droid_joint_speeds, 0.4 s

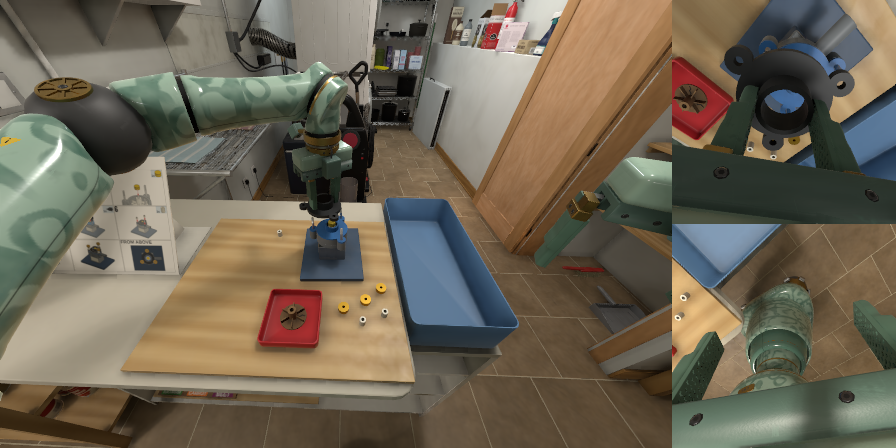R joints 138 62 -100 122 -106 124 -143, 382 -267 284, 0 0 -100, -32 -95 0, 110. L joints 118 17 -104 69 -106 107 55, 589 109 203, 0 1 -100, 64 -77 -1, 43. Torso joints 270. Camera 178 13 493, 75 12 -65, 16 -99 0

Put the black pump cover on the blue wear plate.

[0.00, 0.00, 0.00, 0.00, 0.00, 0.00, 0.00, 0.00, -0.02, -0.14, 0.01, -0.15, 0.01, 0.01, -0.01, 0.65, 0.000]
